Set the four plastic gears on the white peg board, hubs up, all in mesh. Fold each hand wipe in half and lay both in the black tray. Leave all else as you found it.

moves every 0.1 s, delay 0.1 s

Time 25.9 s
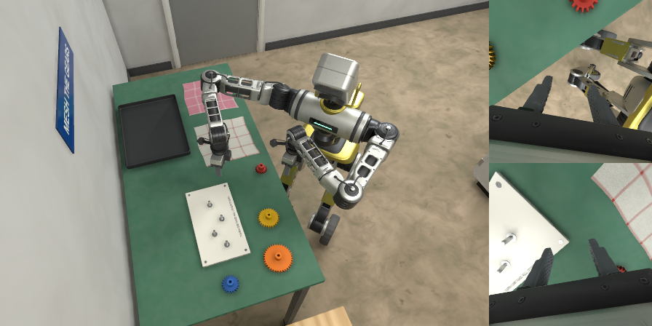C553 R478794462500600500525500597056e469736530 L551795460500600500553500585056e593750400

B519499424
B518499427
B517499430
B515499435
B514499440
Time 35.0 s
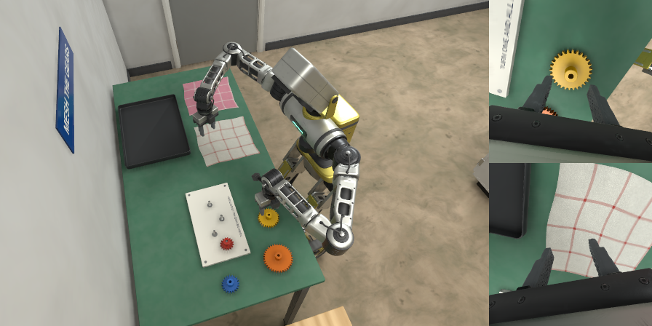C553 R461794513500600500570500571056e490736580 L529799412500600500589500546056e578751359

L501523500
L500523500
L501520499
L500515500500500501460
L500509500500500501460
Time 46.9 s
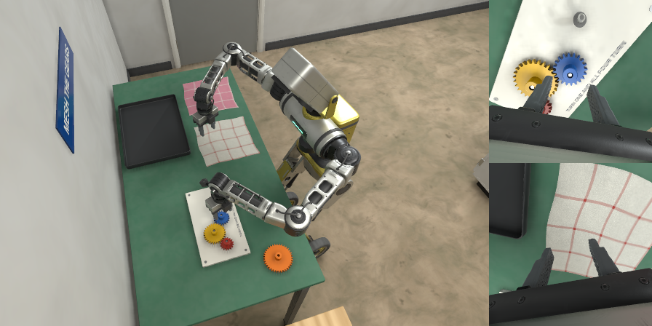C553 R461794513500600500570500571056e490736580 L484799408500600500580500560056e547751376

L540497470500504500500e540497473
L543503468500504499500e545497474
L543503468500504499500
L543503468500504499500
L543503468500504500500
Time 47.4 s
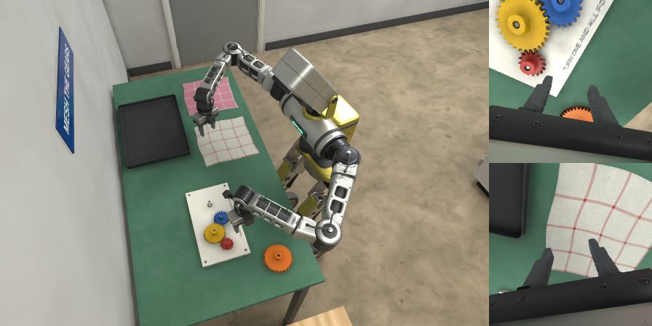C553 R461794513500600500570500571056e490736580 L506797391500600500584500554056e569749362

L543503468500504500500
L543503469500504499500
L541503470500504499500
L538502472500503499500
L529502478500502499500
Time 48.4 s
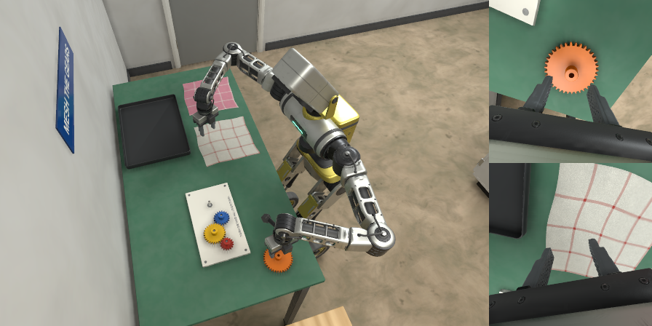C553 R461794513500600500570500571056e490736580 L536799369500600500589500546056e608748358

L501509501
L501518501
L501523501
L501523500
L500520500
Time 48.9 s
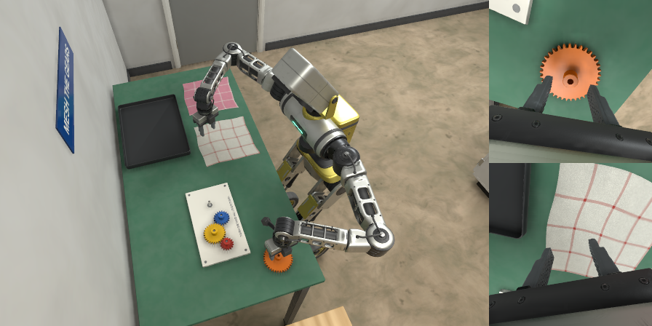C553 R461794513500600500570500571056e490736580 L537807369500600500589500546056e608749358

L500516500500500500460
L500509500500500500460
L500503500500500500460
L500501500500500500475
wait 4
L499489501
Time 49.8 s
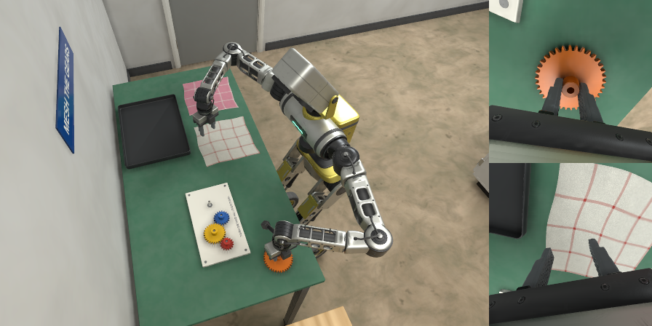C553 R461794513500600500570500571056e490736580 L537812369500600500589500546025e608751358

L498475503e499491499
L493463508
L487460515500502500500
L479473525500507500500
L472489533500513500500
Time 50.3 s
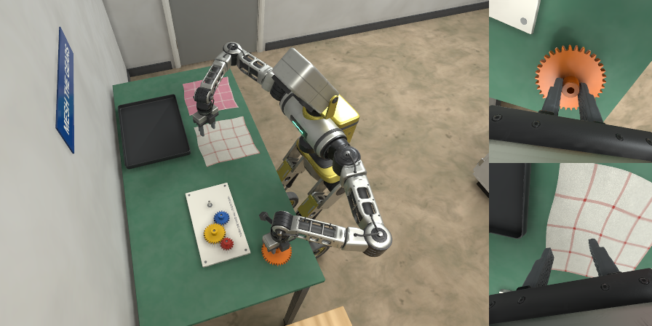C553 R461794513500600500570500571056e490736580 L534799373500600500589500545025e604747357

L468497538500515500500
L465499540500515500500
L465500541500515500500
L465501542500514500500e450501512
L465500542500514501500e451499516
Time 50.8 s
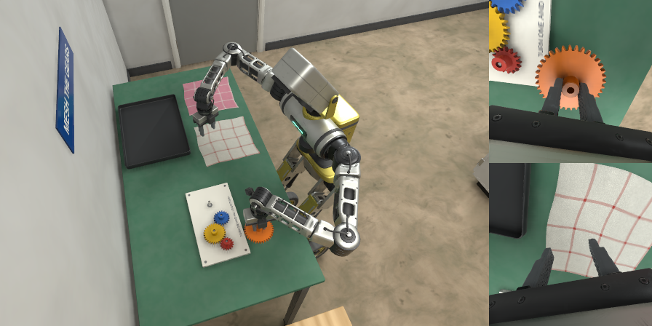C553 R461794513500600500570500571056e490736580 L516796393501600500598499519025e579749359

L465500541500514501500e452500520
L467501540500514500500e456501522
L469500537501513500500e460500524
L476499528501510501500e472500519
L485500518500506501500e483500513
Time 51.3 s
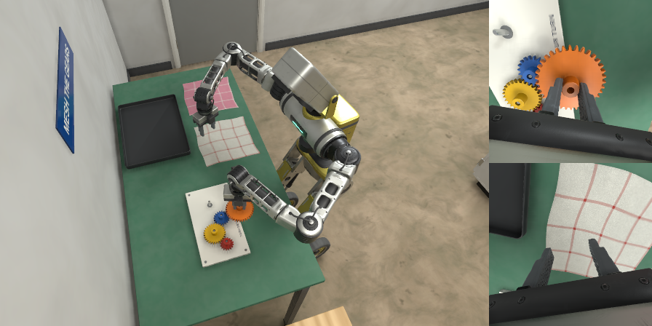C553 R461794513500600500570500571056e490736579 L498796415501600500600499493025e553749370

L493500509e491499507
L498500503500501500500
hold
hold
L488499502
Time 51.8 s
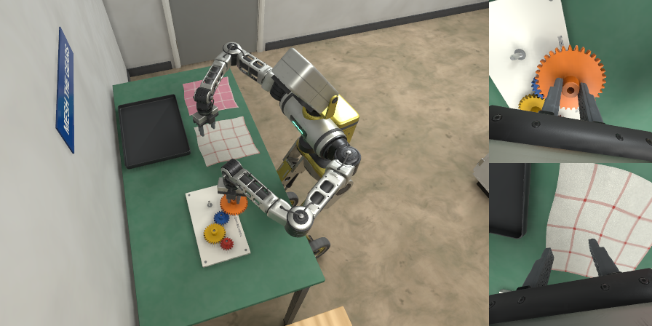C553 R461794513500600500570500571056e490736580 L494796420500600500599500487025e548749374

L474500505
L462501509500501500500
L455501511
L457500510
L465501507
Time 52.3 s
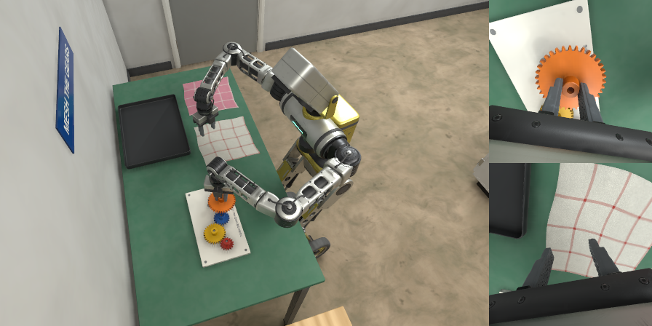C553 R461794513500600500570500571056e490736580 L478797424501600500599499486025e538749385

L478505504
L488508502
L495511501
L499513500
L500514500
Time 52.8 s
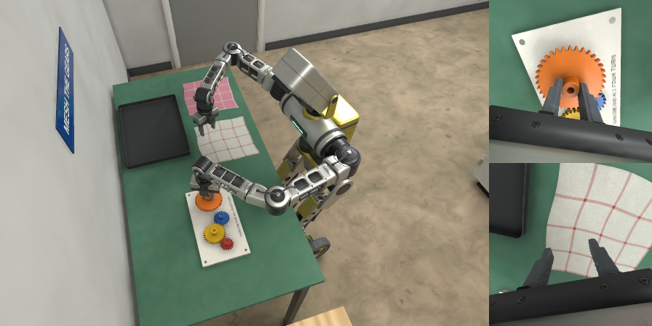C553 R461794513500600500570500571056e490736580 L467800426500600500599500486025e532749394

L500515500500501500500
L500516500
L500513500
L500508500
hold
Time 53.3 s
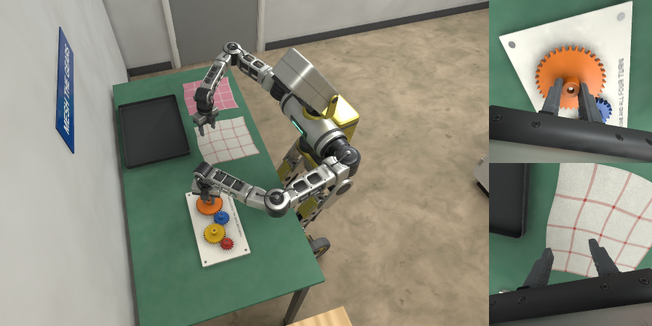C553 R461794513500600500570500571056e490736580 L467809426500600500599500485025e532754394

hold
R504500489500501500490 L500500500500500500517
R508500478500502500500 L500497500
R511500466500503500500 L500486500e499490499
R515499458500504500500 L502475499500499500504e501485496
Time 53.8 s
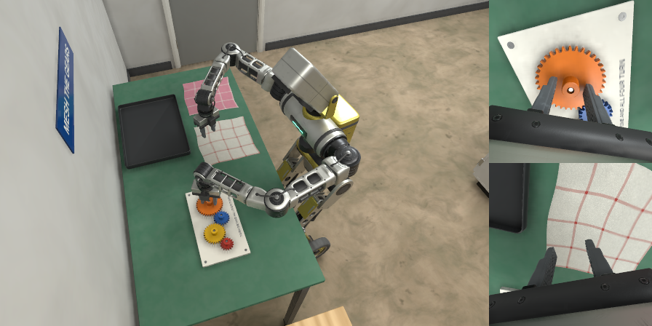C553 R463794509500600500572500570046e487735576 L467809426500600500599500485042e532754394

R518499454500504500500 L511470495500497500500e507484487
R519499453500504500500 L522471489500495500500
R521499454499505500500 L535482482500492500500
R523500455499505500500 L545494478500489500500
R526500456500504500500e490490455 L549499476500488499500
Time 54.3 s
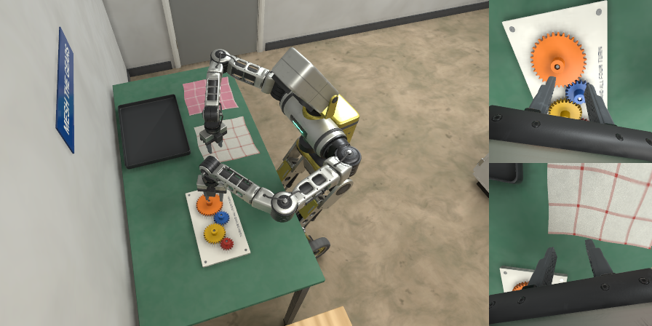C553 R473794484500600500577500564046e477730555 L477795422500600500600500493046e538747384

R528499457500504500500 L550499476501488499500
R530499459499505500500 L551499476501488499500
R532499461499505499500 L551499476500488499500
R534499463500505499500 L550499476500488499500e549499475
R535500464500505500500 L550500475500488499500e551497479
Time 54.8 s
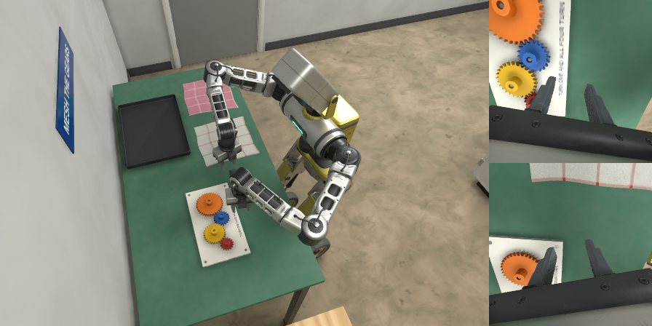C553 R489794461500600500582500557046e473726530 L504794408499600500599501516046e561749366

R537500466499505500500 L550500475500488499500e554497483
R539499468499504500500 L550499476500488499500
R538499471499504500500 L548499477500488500500
R535500475500504500500 L544500479500489499500
R527500481500503500500 L534499484500492499500
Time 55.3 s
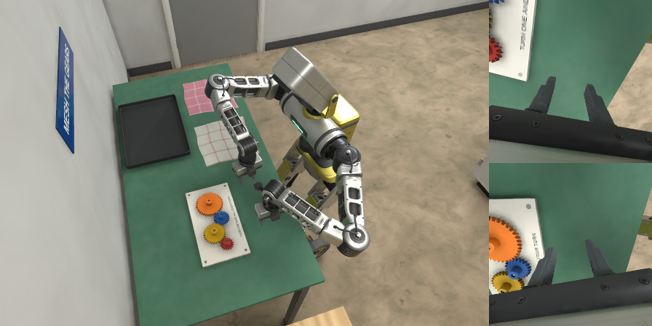C553 R509794443500600500587500549046e478724506 L531794395499600500593501538046e592748357

R517500487500502500500 L523499489500495499500
R508499494 L511500494
L503500498500499500500
R500500500
hold
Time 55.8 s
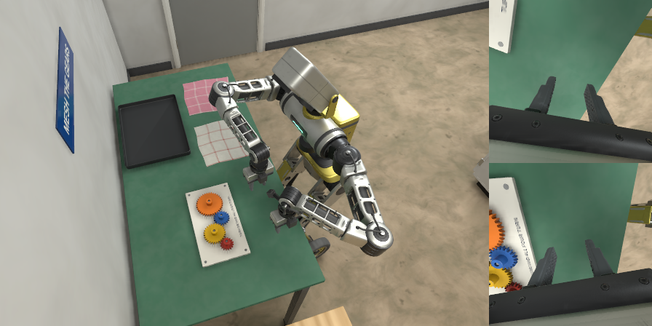C553 R518793437500600501589500546046e482724497 L542793390500600500589500546046e606746358

hold
B494500494
B485500483
B474501470
B464501459
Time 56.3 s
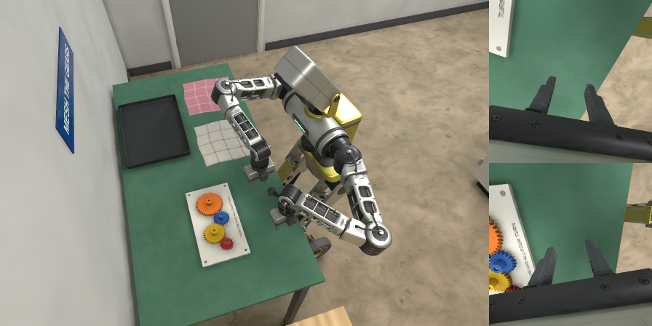C553 R520793441500600501590500543046e484724501 L542793393500600500590500543046e605746358

R500500501 L500500501 B455502449
B448503441
B442504434
L500500500 B438504429
B435504425
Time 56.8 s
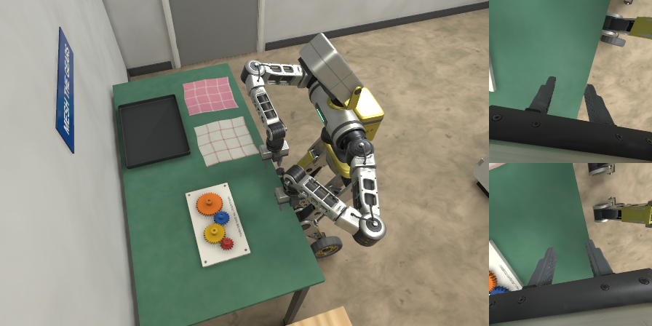C553 R537794465500600500598500522046e513724530 L548793414500600500598500522046e602746365

B434505424
B435505425
B437504427
B441504432
B447503439
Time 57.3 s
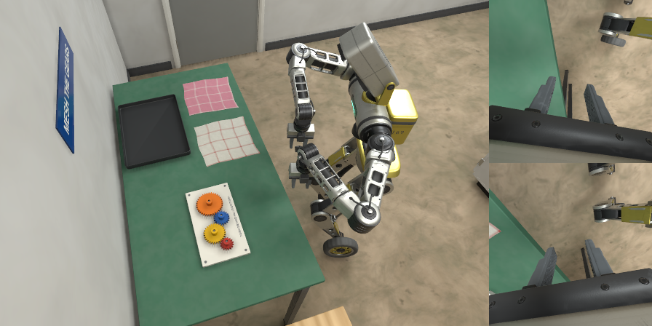C553 R566793491500600500600500494046e562724559 L563793438500600500600500494046e601746376

B454502447
B463502456
B472501467
R499500499 L499501499500500499500 B482500480
B493500491
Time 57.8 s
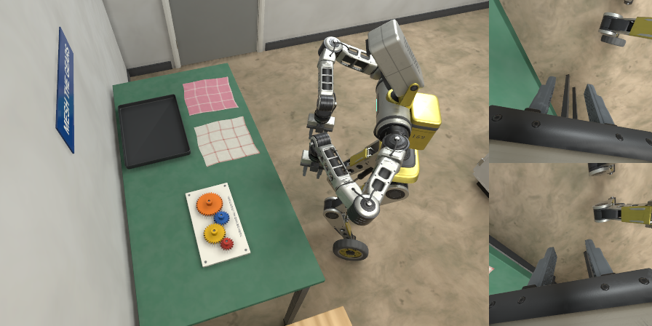C553 R587793501500600500597500477046e598724570 L575793450499600500597501477046e602746383

L500500499 B503500494
B513500489
B521500479
B529499468
L499501501 B537498459
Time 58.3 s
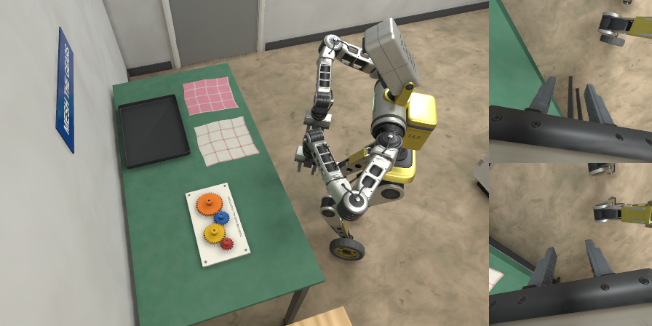C553 R582793507500600501596500472046e599724574 L567793456500600500596500471046e593746387

B545498452
B551498445
L499500501 B557497439
R500500501 B561496434
B565495431
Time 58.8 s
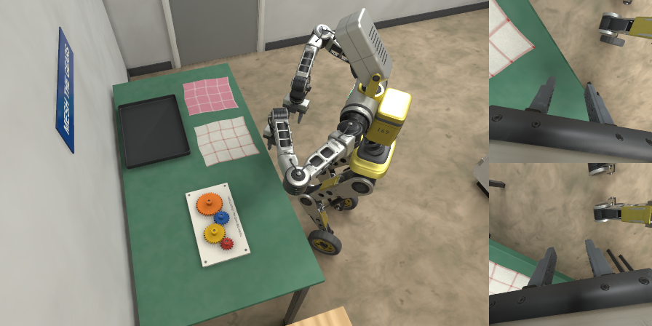C553 R560793534500600501588500453046e591724595 L535793488500600500588500452046e549746413

B567495428
B568496427
B568496426
B567495428
B565495430
